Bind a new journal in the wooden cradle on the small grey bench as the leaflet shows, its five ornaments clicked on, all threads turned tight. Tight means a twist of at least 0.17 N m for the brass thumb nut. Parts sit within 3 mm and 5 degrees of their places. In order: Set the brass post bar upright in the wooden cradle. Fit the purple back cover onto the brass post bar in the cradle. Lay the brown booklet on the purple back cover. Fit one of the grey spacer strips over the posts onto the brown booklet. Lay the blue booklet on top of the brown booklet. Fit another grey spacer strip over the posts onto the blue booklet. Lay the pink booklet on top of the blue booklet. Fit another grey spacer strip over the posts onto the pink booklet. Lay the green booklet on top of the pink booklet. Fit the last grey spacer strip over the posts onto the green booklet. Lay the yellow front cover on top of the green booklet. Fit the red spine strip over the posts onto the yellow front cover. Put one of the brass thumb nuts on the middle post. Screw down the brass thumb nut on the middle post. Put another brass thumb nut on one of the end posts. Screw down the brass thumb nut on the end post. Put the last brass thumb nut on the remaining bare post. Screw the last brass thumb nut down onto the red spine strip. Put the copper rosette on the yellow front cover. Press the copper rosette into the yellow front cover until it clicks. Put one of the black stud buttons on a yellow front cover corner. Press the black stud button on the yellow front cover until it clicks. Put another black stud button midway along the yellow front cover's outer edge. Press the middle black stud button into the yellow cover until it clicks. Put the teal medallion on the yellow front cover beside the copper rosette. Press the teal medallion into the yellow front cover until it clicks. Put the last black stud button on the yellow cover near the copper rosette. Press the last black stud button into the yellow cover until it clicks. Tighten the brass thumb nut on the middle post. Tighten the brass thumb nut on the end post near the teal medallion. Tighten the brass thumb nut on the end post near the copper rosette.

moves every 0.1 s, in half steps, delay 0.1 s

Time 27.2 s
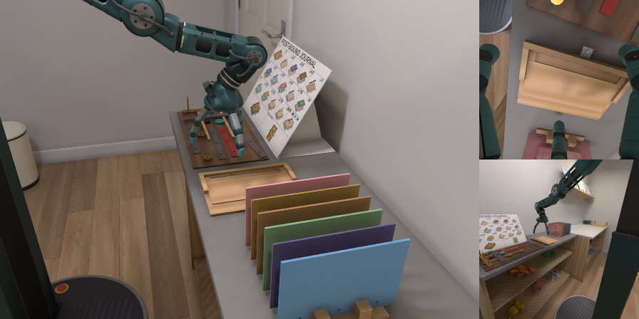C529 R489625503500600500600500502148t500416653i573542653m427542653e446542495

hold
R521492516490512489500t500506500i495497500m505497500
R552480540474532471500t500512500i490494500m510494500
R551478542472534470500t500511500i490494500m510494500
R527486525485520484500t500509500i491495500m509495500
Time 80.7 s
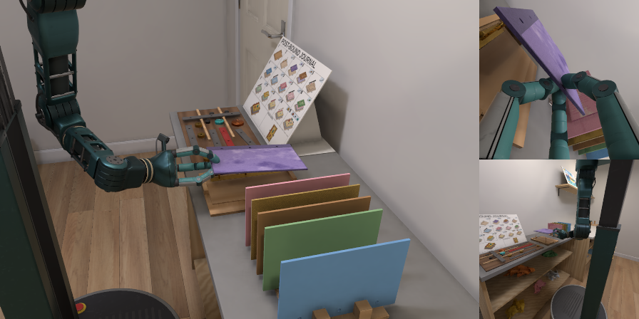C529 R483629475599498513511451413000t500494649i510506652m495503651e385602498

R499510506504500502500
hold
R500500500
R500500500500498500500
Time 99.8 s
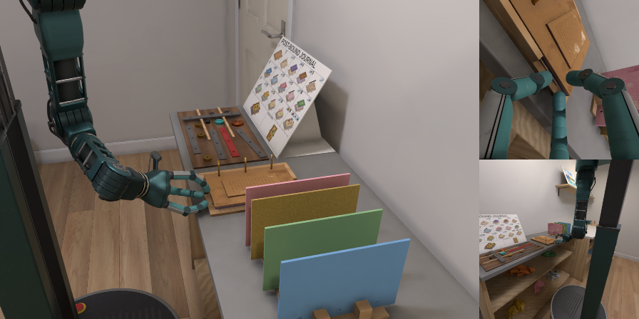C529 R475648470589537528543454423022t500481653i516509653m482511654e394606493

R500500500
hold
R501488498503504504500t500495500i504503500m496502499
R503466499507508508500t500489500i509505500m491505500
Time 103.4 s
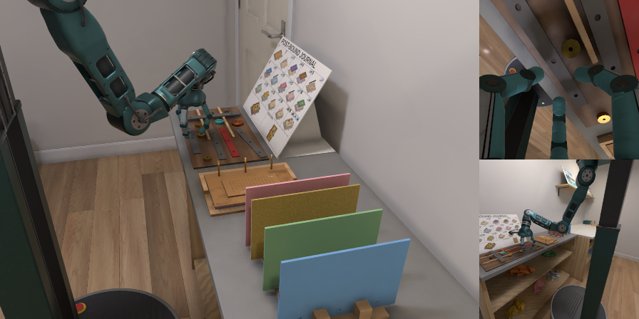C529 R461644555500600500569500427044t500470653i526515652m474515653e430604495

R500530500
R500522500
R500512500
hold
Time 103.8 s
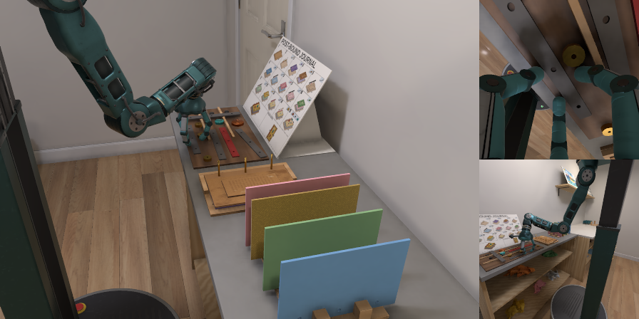C529 R461650555501600500569500428044t500470653i526515652m474515652e429605494

hold
Rt500506500i495497500m505497500
Rt500512500i490494500m510494500
Rt500513500i490494500
Rt500504499i498499499m502499499
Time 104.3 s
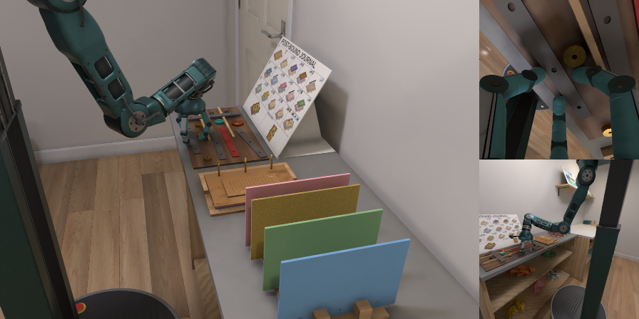C529 R460650555501600500569500428036t500474653i523513653m477513653e429605494

Rt500507497i494496497m506497497
Rt500507497i493496497m507496497
hold
hold
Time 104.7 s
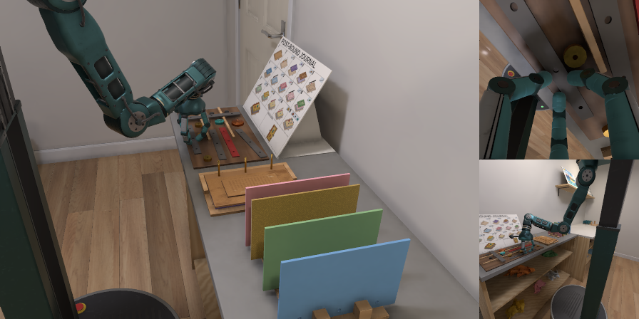C529 R460650555501600500569500428022t500482651i517510651m482510652e429605494

hold
hold
R500500500
R500498500
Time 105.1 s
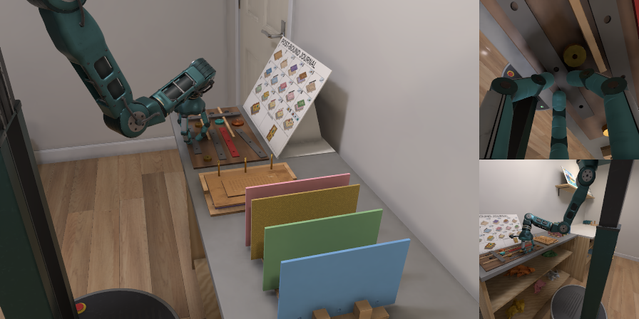C529 R460650555501600500569500428020t500484651i517510652m484509652e429605494

hold
R500498500t500500499i495497498m503498499
hold
hold
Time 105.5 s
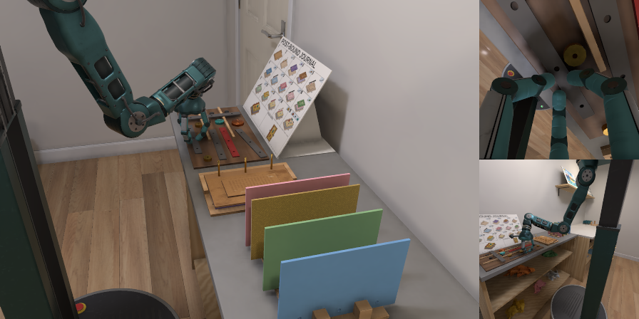C529 R460650555501600500569499428018t500485650i517510652m485509651e429605494

Ri494497497
R500498500m503498498
R500492500
R503484499t500501500
R505472494500504500500
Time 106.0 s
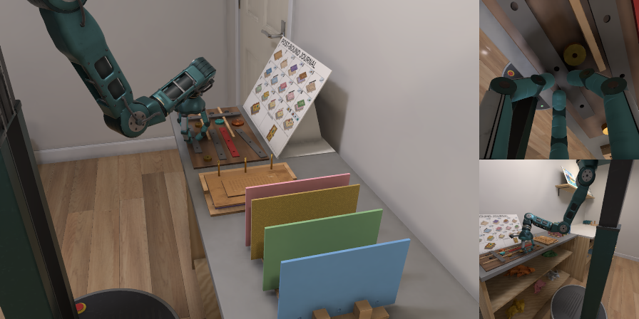C529 R460649555501600500569500428018t500485650i517510652m485509651e429605494

R511462488500514500500i494496497
R528456467500534500500
R546458445497554501500
R561464425497572501500
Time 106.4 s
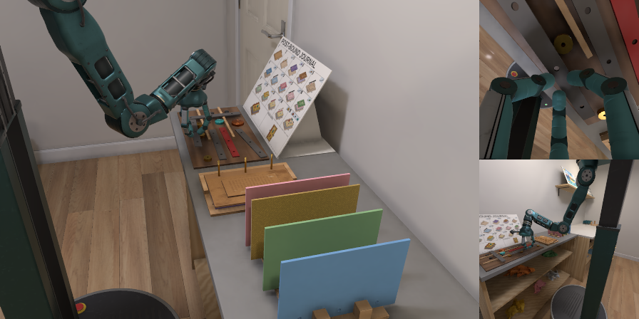C529 R463642552501600500560499420018t500485650i517510652m485509651e429605493

R570470417498582499500
R572474411498588499500
R571476410496588498500
R570478408496590498500
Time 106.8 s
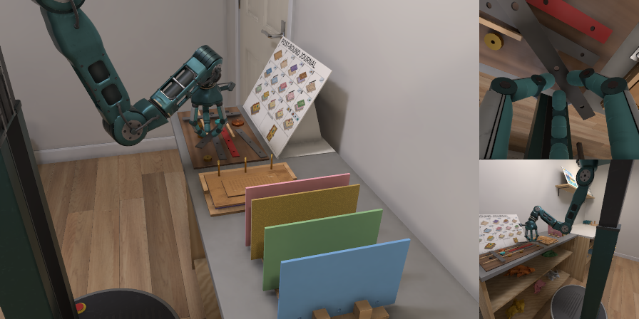C529 R477635535500600499508499400018t500485650i517510652m485509651e429606486

R570480408499588497500
R571486406499588497500
R567494409499582497500
R544498440499554497500
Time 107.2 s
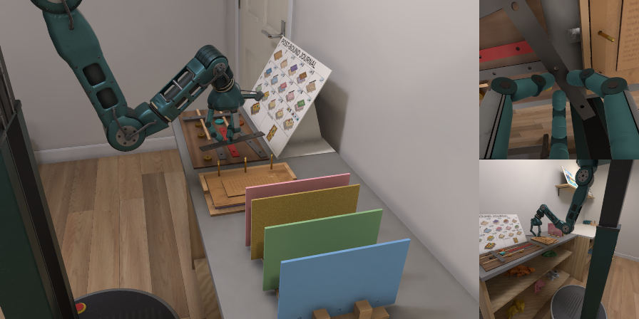C529 R491631516499600499447498415018t500485650i517510652m485509651e430607481

hold
hold
hold
R500500500498500499500
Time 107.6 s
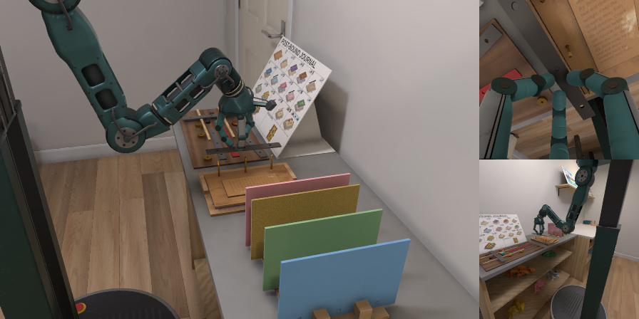C529 R497631508500600499428499430018t500485650i517510652m485509651e431607479

hold
R502504487499502497500
R503510477497502496500
R504512475496502495500
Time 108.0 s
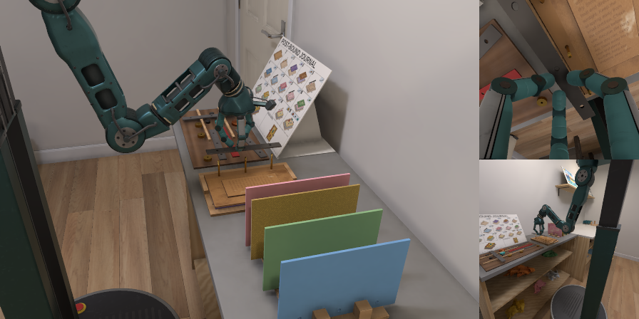C529 R497631507501600498428499430018t500485650i517510652m485509651e430607479

R503514481
R501512489
R500512496
R500512500
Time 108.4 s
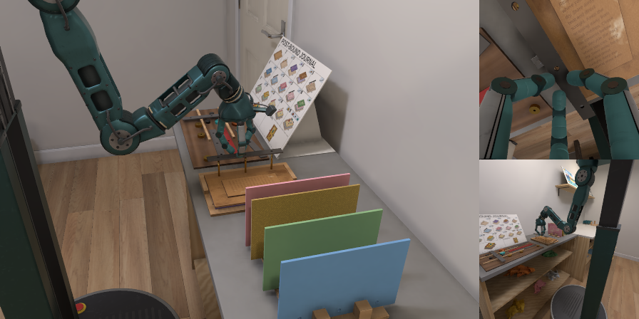C529 R498634503503600496427499431018t500485650i517510652m485509651e428608477

R500512500
R500510500
R500510500
R500508500
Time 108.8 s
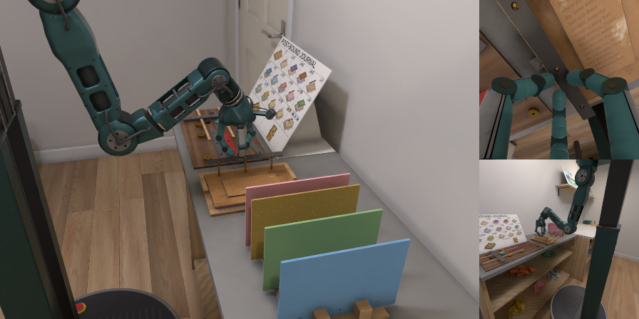C529 R498636503503600496427499431018t500485650i517510652m485509651e427608477

hold
hold
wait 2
R500498500
R498496499
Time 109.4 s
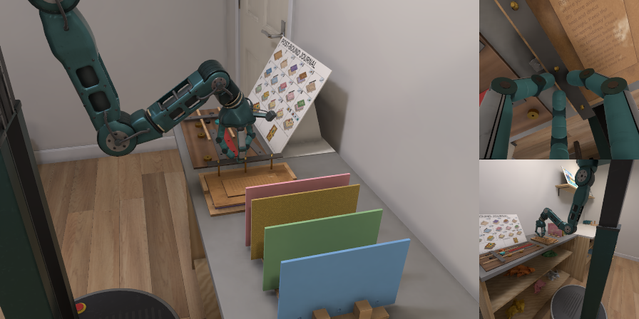C529 R498637503503600496428499431018t500485650i517510652m485509651e426608477

hold
hold
hold
R500514500
R500528500
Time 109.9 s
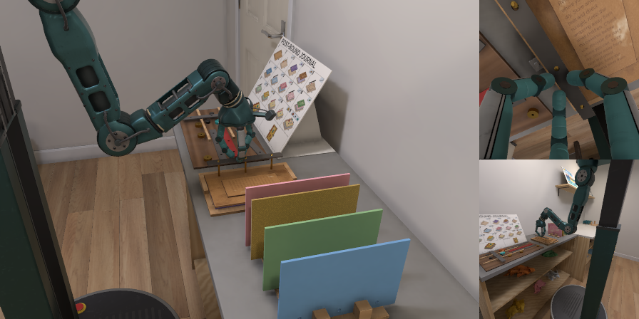C529 R498636503503600496428499431018t500485650i517510652m485509651e426608477

R500534500
R498534499
R498530499
R498526499
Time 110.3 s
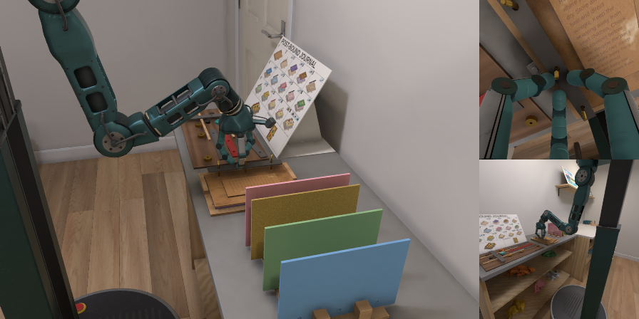C529 R498643503503600496427499431018t500485650i518510652m485508651e424609476

R498516499
hold
hold
hold
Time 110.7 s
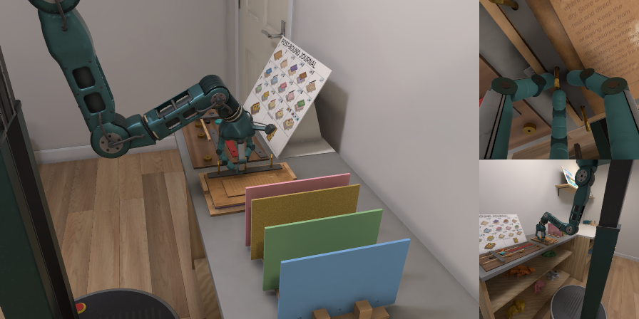C529 R498646503503600496427499431018t500485650i518510652m485508651e423609476

Rt500499500i494497497m502499499
Rt500495501i499499499m498501500
Rt500490502i504502500m493504501
Rt500489502i506503501m491505502
Ri506504501
hold
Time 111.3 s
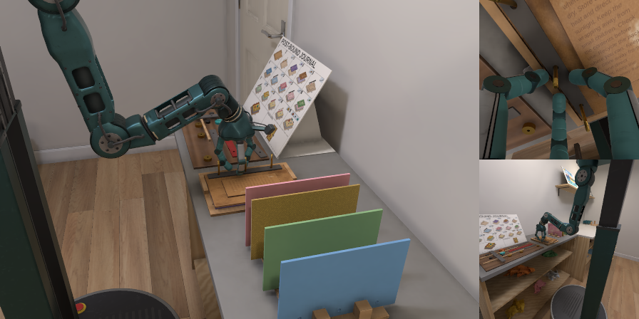C529 R497646503502600496427499431033t500475652i521512652m479512652e423609476

hold
hold
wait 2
R500470500
R501442498t500503500i497498500m503498500
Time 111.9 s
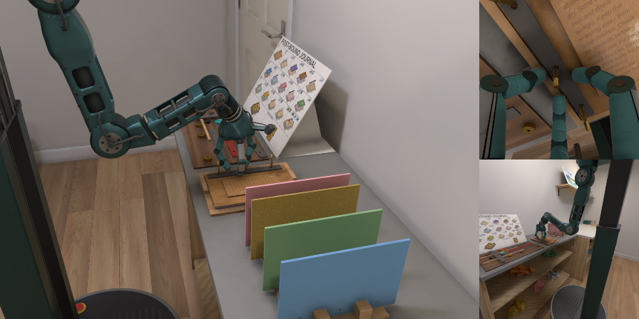C529 R497646503502600496428499431038t500473652i524514653m477513653e423609476

R498428490496496498500t500505500i495497500m505497500
R497434476491488495500t500505500
R492446446479474489500t500501499i498499499m502499499
R487460417466460483500t500505498i494496497m506496497
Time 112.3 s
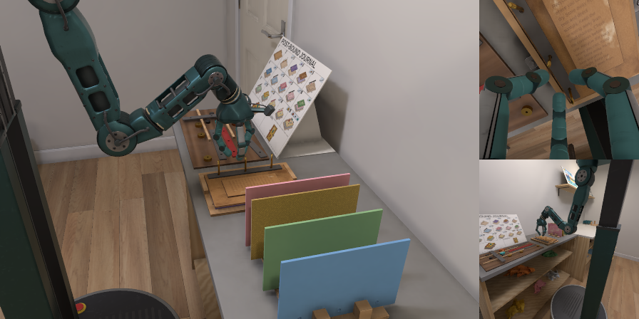C529 R497632499506600492432498427028t500477652i520511653m481511653e426608477

R480472393456448480500t500502500i498499500m501499500
R477480383450444479500t500502500i497498499m503498499
R477490378448442478500t500503499i495497498m505497498
R475498377446442479500t500500501i501501501m499501501
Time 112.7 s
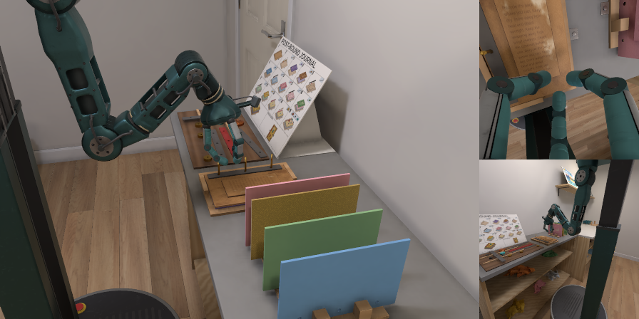C529 R494626476528591468461481410022t500480652i516509651m484509651e420609474

R475506377443442480500
R479510379443444480500
R482516385443448480500
R489518391444450482500
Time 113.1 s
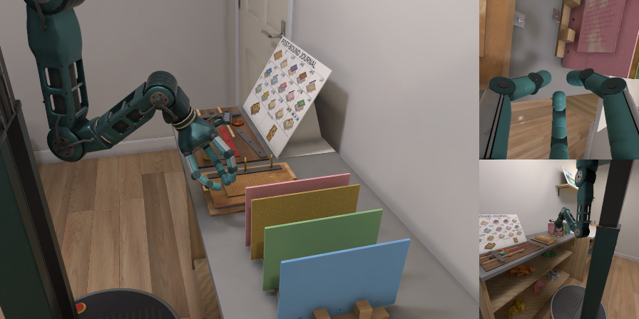C529 R490627451557569455492450414023t500480653i517510652m483510652e401610473

R494518393444450482500
R501516388443450484500
R507516385441450483500
R516512380438448481500
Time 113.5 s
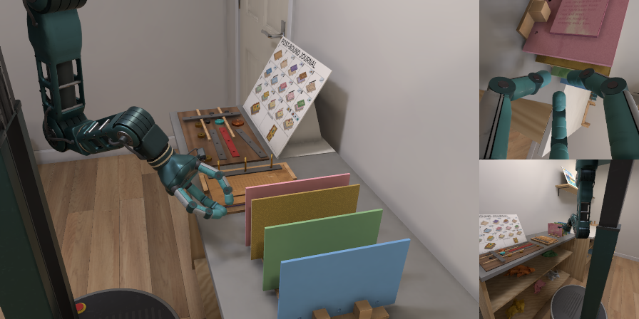C529 R489629428580542458511420441024t500480653i518510653m483510652e395608482

R523508377436446481500
R527504372431446481500
R530502371431446481500
R530502376433448481500
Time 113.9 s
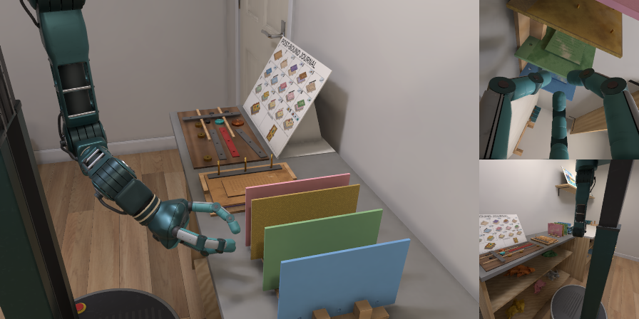C529 R495630404597514480511401488024t500480653i518510653m483510653e408610474

R528500384437452483500
R516500425457470492500
R506500471
R501502503
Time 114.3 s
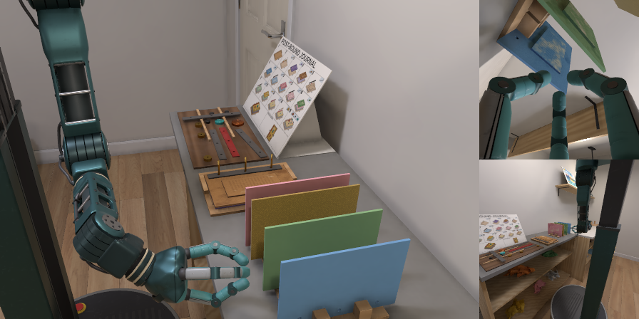C529 R499630384600501505500403525024t500480653i518510653m483510653e418606448

hold
R501500503500500500500
hold
R506500485492494498500
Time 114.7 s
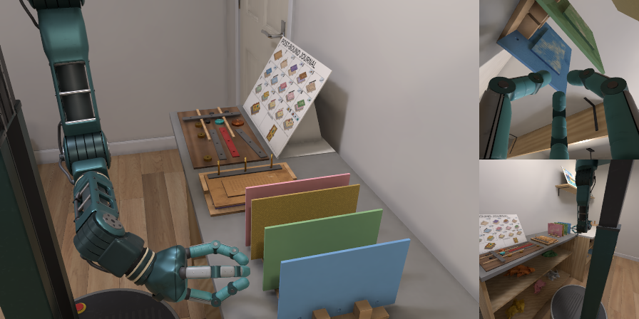C529 R499630385600501505500403526024t500480653i518510653m483510653e418606448

R510500458478484495500
R515500436465474493500
R517500428461470493500
R512500450473480495500
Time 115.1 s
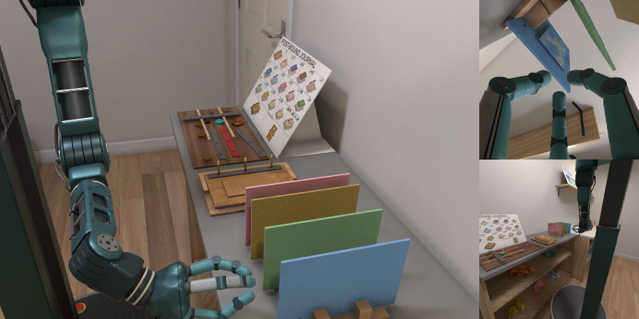C529 R501630376598499518492410542024t500480653i518510653m483510653e421601437

R504502479489492499500
hold
hold
hold
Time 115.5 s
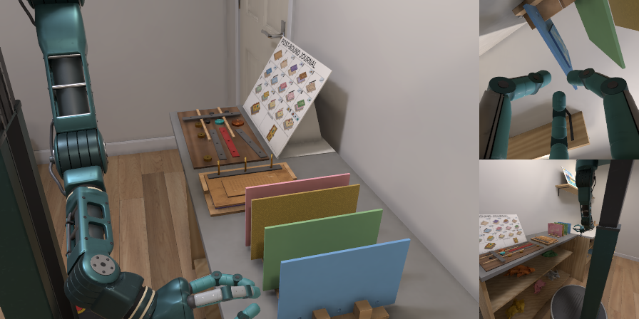C529 R502630372597500525487413549024t500480653i518510653m483510653e424595426

hold
hold
R500502500
R500502500
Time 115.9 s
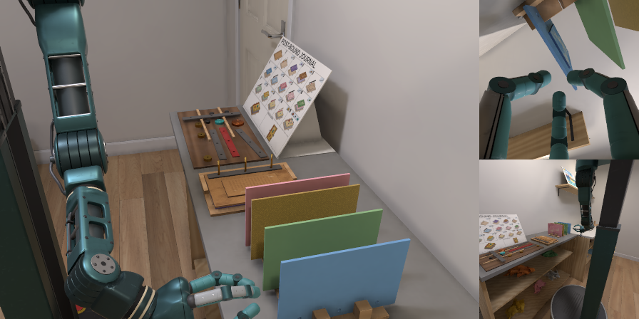C529 R502630372597500524488413548024t500480653i518510653m483510653e424595426

hold
R500500500
hold
R508500502
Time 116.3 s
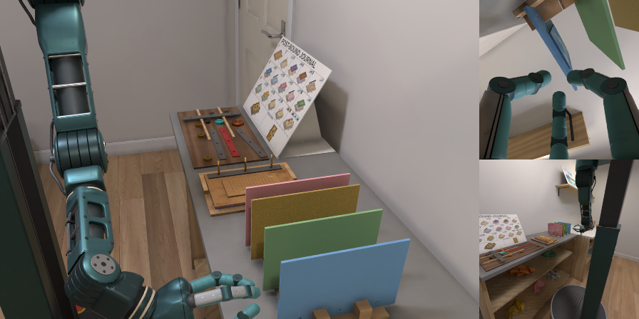C529 R502630372597500524488413548024t500480653i518510653m483510653e424595426

R526500507
R543498513
R549498514
R547500513
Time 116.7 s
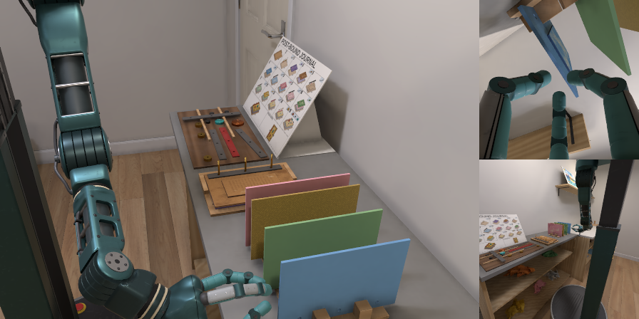C529 R508630373597500524488413548024t500480653i518510653m483510653e427594426

R545500512500498500500
R537500510
R521498504
hold
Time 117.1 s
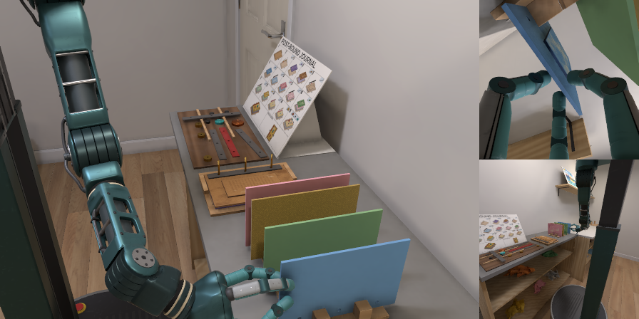C529 R517630376597500525487413548024t500480653i518510653m483510653e431592425

hold
hold
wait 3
R499498502
hold
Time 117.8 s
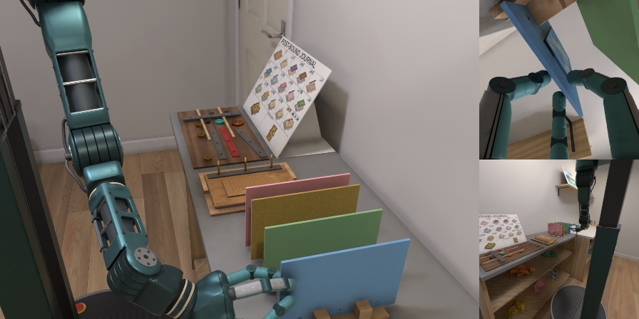C529 R517630375597500525487413548024t500480653i518510653m483510653e432592425

hold
hold
Rt500505500i496498500m504498500
Rt500506500i495497500
Rt500506500m505497500
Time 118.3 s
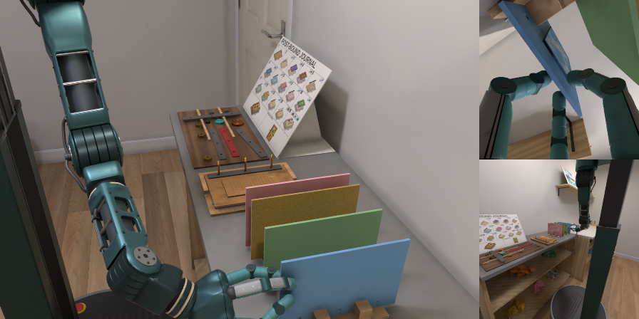C529 R517630376597500525487413548020t500482653i516509653m484509653e432593426

Rt500506500i495497500m505497500
Rt500506500i495497500m505497500
Rt500506500i495497500m505497500
Rt500500499i499500499m505497499
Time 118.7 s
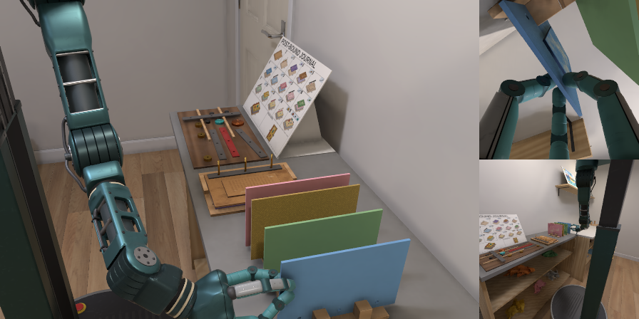C529 R517630376597500525487413548008t500489653i512507654m489506653e432593426

R500500500m506497499
Rt500505498i494496497m504497498
Rt500517492i478487487m518490487
Rt500527484i466480474m529483474
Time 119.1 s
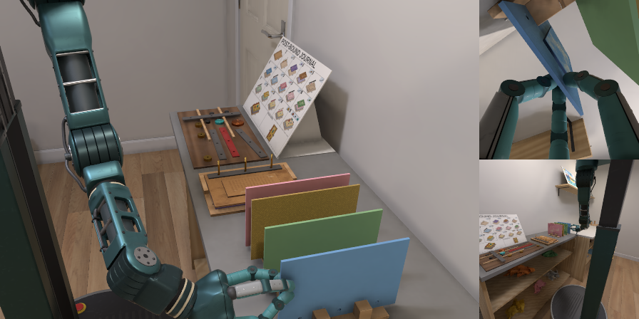C529 R517630376597500525487413548004t500491652i512507653m493504653e432592425

Rt500530478i461478464m534480466
Rt500528479i462478465m533481467
Rm533481468
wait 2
R500454500499502497500
R500408500501502494500
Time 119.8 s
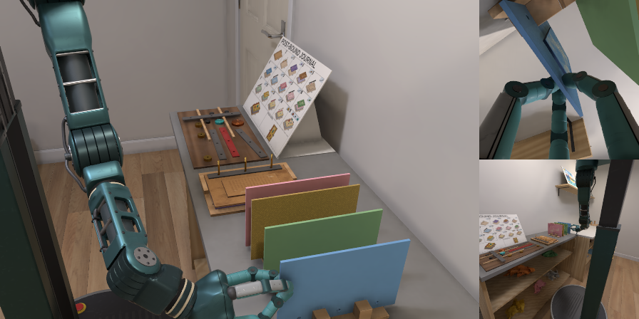C529 R517630376597500525487413548000t500494651i510506653m495503651e432592425

R499384502502500492500
R499382502502500492500t500527480
R499382502503500490500
R498388504505498491500
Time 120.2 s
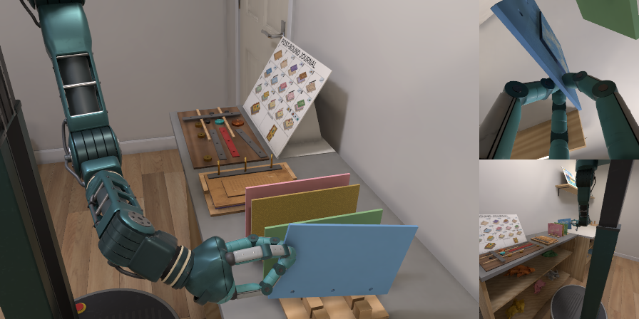C529 R517609376597496524485414548000t500495651i511506653m495503651e430596429

R495402513509498491500
R488420532517498493500
R475456566533496497500
R465486594547494500500
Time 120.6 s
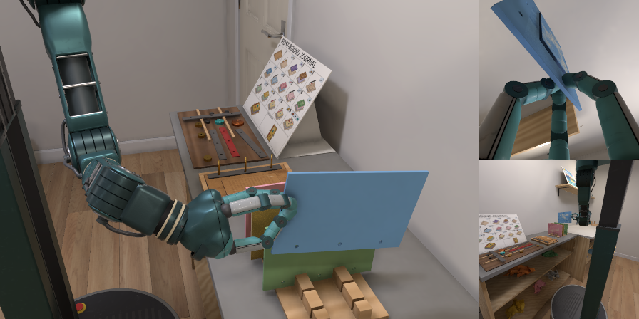C529 R516588379596490524480411542000t500495651i511506653m495503651e429596430

R458510613557492502500
R456522621560492501500
R457534624561492504500
R459540625559494508500
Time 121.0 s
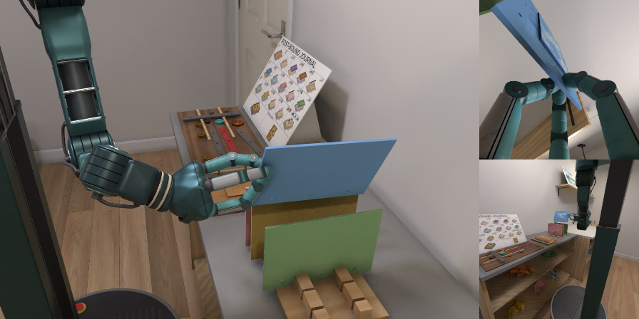C529 R508588400596483522481402506000t500495651i511506653m495503651e422604444

R460548621554494508500
R461554619552496509500
R465560617550496512500
R467564613547496513500
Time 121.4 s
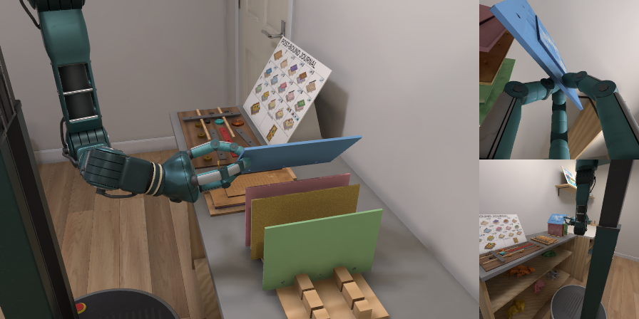C529 R498599428597482517489408462000t500495651i511506653m495503651e409610471

R466568611545498514500
R467570609544498516500
R465570608543498517500
R465568608543498517500
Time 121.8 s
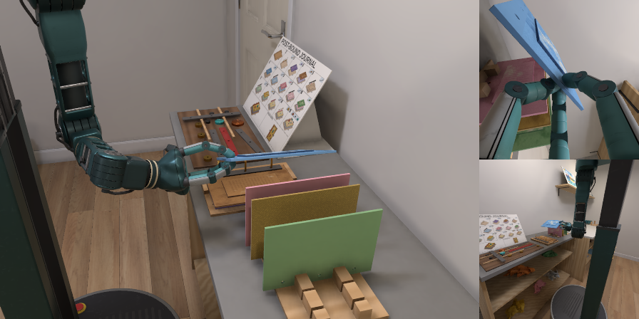C529 R492612448598487513498422437000t500495651i511506653m495503651e400609486

R464566605543498517500
R463562598541496517500
R470556577531496514500
R480544553522498509500
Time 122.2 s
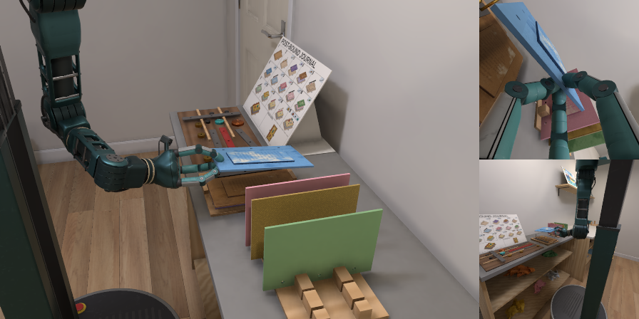C529 R485626470599496511507445417000t500495651i511506653m495503651e387603497

R491526527512498504500
hold
hold
R501498498500500500500
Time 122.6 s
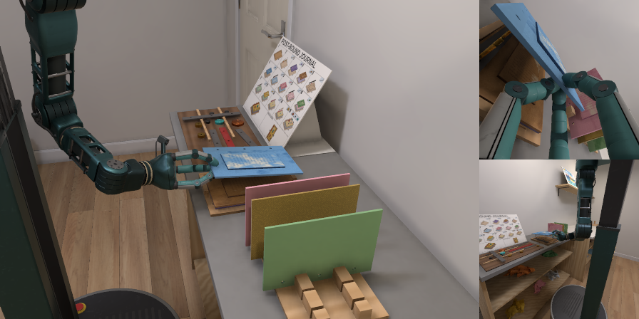C529 R482632477599499512511454412000t500495651i511506653m495503651e383602498

hold
hold
R497506496500504496500
R496510494501506494500
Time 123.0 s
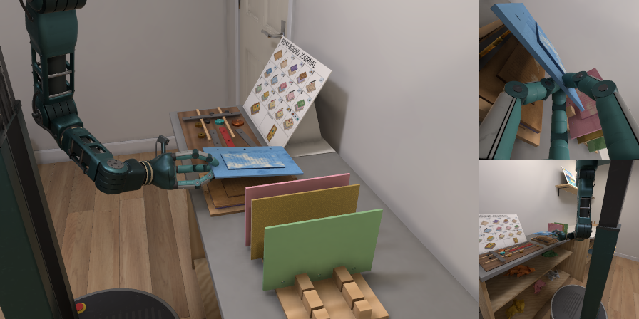C529 R482632477599499512511454412000t500495651i511506653m495503651e383602498

R498510495501506494500
R499506497
R500504500
R500504500501500498500
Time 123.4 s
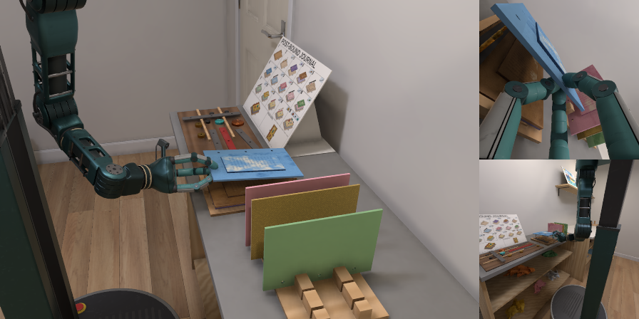C529 R482634476600496509506454412000t500495651i511506653m495503651e383602499

R500506500
R500506500
R500508500
R500510500
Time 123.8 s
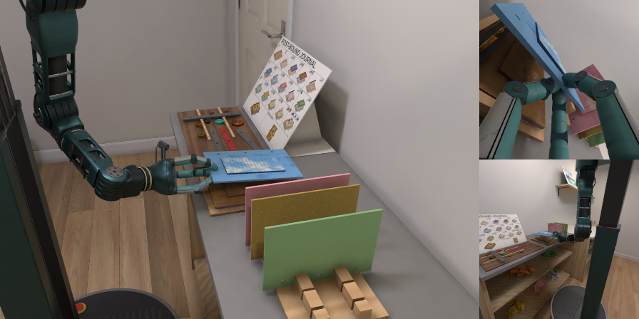C529 R482635476600496509506454411000t500495651i511506653m495503651e384602498

R500514500
R500516500
R500516500
R500514500
